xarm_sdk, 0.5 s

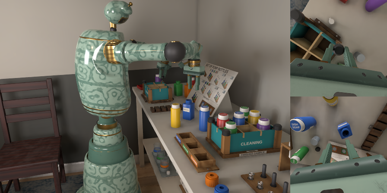R 499 -216 991, -1 0 -100, -50 86 0, 40. L 474 408 939, -12 27 -95, 91 42 0, 30. Base. Camera 14 -1497 1325, 16 95 -27, 98 -17 -4
right.set_servo_cartesian([498.6, -215.5, 990.7, 179.9, -0.3, -149.9])
right.set_gripper_position(310)
left.set_servo_cartesian([473.6, 408.0, 939.2, 179.8, -17.3, 115.1])
left.set_gripper_position(235)
base.move(0.0, 0.0, 0.0)

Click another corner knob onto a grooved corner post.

right.set_servo_cartesian([498.6, -215.4, 990.7, 180.0, -0.2, -149.9])
left.set_servo_cartesian([472.7, 411.0, 928.6, 179.8, -17.3, 115.1])
left.set_gripper_position(157)
base.move(0.1, -0.1, 0.0)
